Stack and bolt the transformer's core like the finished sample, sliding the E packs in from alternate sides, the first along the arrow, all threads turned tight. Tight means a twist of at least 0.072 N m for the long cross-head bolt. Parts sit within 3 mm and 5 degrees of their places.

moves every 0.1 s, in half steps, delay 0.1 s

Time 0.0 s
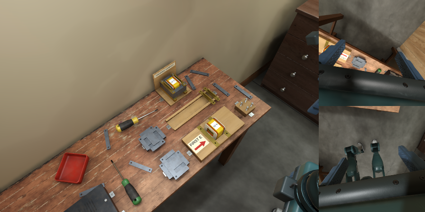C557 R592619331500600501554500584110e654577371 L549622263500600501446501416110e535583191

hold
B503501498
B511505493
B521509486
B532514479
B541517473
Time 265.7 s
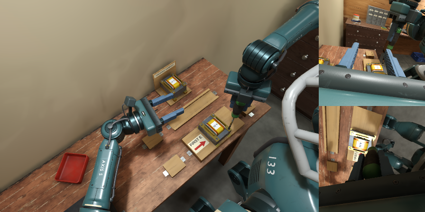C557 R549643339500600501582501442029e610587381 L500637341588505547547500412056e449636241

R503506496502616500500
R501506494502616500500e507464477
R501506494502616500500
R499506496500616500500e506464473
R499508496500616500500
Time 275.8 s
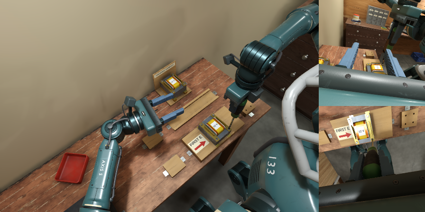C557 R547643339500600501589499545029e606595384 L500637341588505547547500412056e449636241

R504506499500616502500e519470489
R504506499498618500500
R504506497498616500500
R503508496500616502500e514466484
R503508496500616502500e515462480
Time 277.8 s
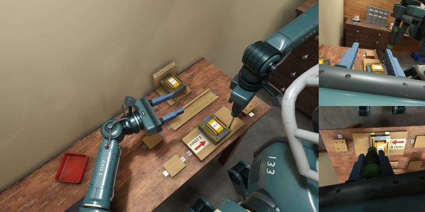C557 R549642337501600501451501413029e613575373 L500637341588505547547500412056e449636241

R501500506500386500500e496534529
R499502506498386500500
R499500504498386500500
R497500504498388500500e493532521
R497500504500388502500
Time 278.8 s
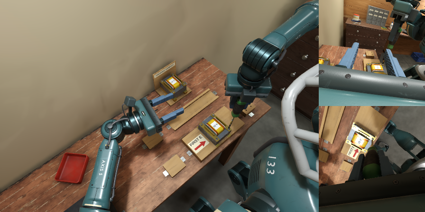C557 R548642339499600501600501509029e607594384 L500637341588505547547500412056e449636241

R496500497500388500500e483528508
R496500497500386500500
R497500496500386500500e483528506
R497500494500386500500
R499500494500386500500e480526505
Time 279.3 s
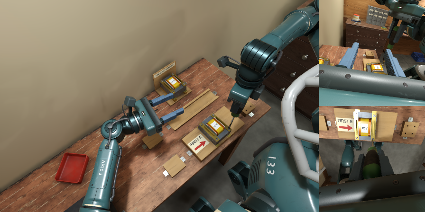C557 R546642338499600501539500592029e602603386 L500637341588505547547500412056e449636241

R499500494500386500500
R501500496500394500500
R502508498500434500500
R500514498
R500510498
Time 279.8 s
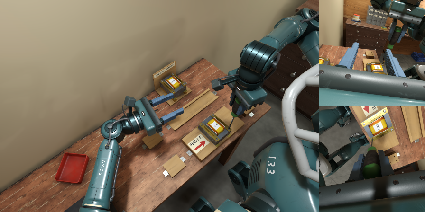C557 R546643337500600500458500591029e598609387 L500637341588505547547500412056e449636241

hold
R500506500
hold
R500506500498508500500e508496501
R498506502500548500500e512486500
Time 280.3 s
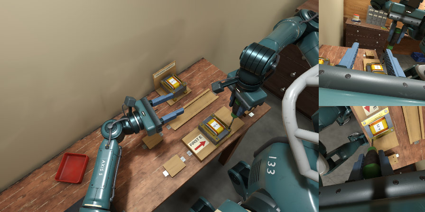C557 R546644337500600500460500592029e599608387 L500637341588505547547500412056e449636241

R499506504500592500500
R501506506500612500500
R501506506498616500500e524472497
R503506504500616500500
R503506504500612500500
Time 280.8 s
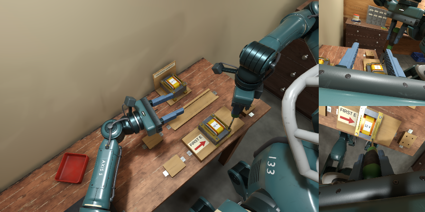C557 R547644339500600501552499585029e603601386 L500637341588505547547500412056e449636241

R500500500500496500500e500502500
Re494510503
hold
hold
hold
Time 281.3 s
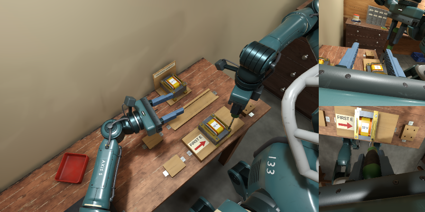C557 R547644339500600501551499586029e603601386 L500637341588505547547500412056e449636241

R498484500500504500500
R494466503500510500500
R476448513500522500500
R453442527498532500500
R429452540498540500500
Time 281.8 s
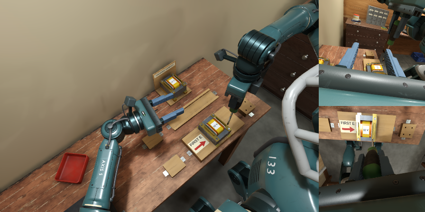C557 R541633342500600501563500577029e600597384 L500637341588505547547500412056e449636241

R414472548500546502500
R412492548500544502500e455488480
R423506543500536502500e459494483 L502500502
R447516529500526502500 L519502509
R474522516500516502500 L541504521
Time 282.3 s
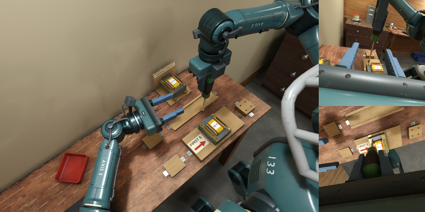C557 R521631353499600500587501550029e589594380 L502637342588505547547500412056e449636242

R491516505 L559504530
R496506501 L565504534
L561504530
L550504528
L541504523
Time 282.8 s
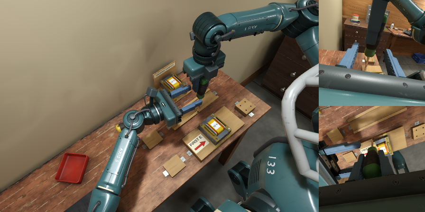C557 R519633354498600500588501547029e589595380 L517638350588505547547500412056e450638253

L535502518
L519500509
L504500503500500500460
L500500500500500500460
L500500500500500500460e498492498
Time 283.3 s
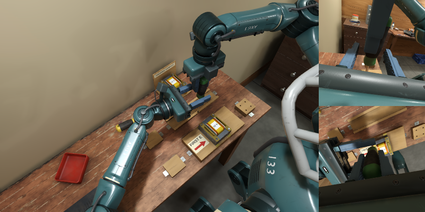C557 R519633354498600501588501548029e589595380 L522638353588505547547500412045e450639257

L500500498500500500460
L498500498500500500464
L500500500
hold
hold
hold
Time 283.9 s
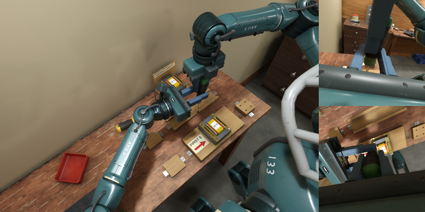C557 R519633354498600500588501548029e589596380 L522638353588505547547500412030e450638257

hold
R500500500500500500521
hold
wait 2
R502496500
R502482500
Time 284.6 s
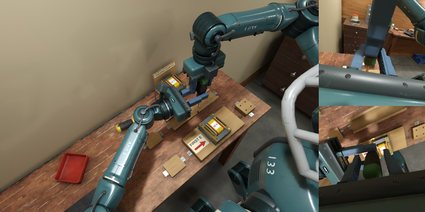C557 R519633354498600500588501548050e589595380 L522639353588505547547500412030e450638257

R500462500
R498444500e501456480
R500432500e504444471 L497500496500502502500
R504438499e506450473 L485504482495510511500
R506450501e509460477 L467510462491520521500
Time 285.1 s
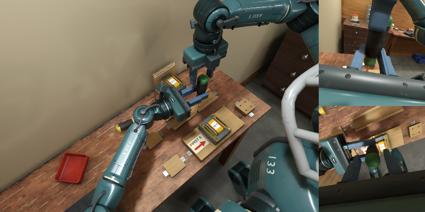C557 R520620354498600500588501547050e590585374 L522639352589507545545500411030e450636256

R515454506e514468484 L441520435489534536500
R525454509e524468487 L420528414487548550500
R540450513e540460484 L406534402488556560500
R551448515e552458483 L397540395493558566500
R544456512e543470488 L393546395501560566500
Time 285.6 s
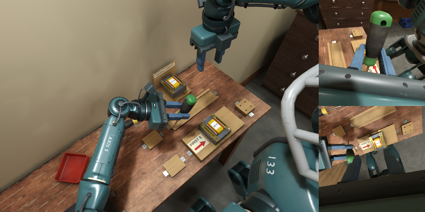C557 R527606356498600500588502547050e599575370 L502646331587548507507502400030e449622253

R529472508502500498500e527480490 L390548400509560565500
R513488504e513488492 L388554406515560563500
R504496501500500500500 L391560410522560562500
L394570417530560558500
L399578425536558556500
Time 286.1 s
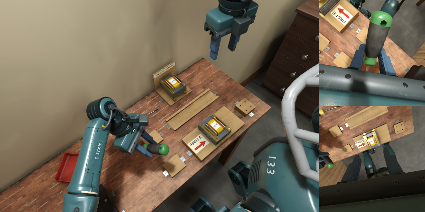C557 R533601358498600500588501547050e603572369 L472661305539590481452502412030e448619238

L409592436539554547500
L424602448537548537500
L449602465523530523500
L471596478
L487574490
